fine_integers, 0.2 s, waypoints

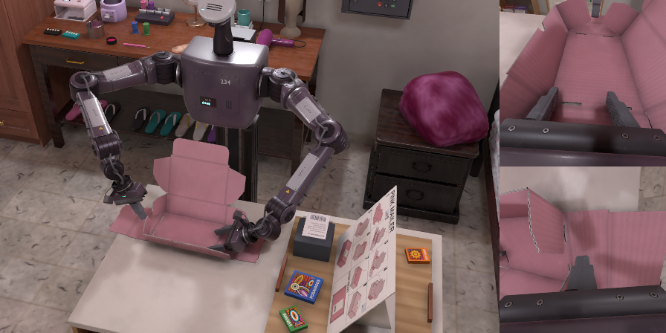R 514 -155 43, 1 42 -91, 0 -91 -42, 0. L 536 113 17, 0 -87 -50, -100 0 0, 73. Base. Camera 1827 581 1450, -75 -20 -63, -27 96 1
51392,-15510,4257,-27108,62,-140,0,53604,11278,1715,15815,-15812,9211,7314,0,0,0

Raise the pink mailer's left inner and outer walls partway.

51225,-20959,3948,-28852,-335,-135,136,53258,11580,-369,16184,-16056,8952,7315,22,5,-1
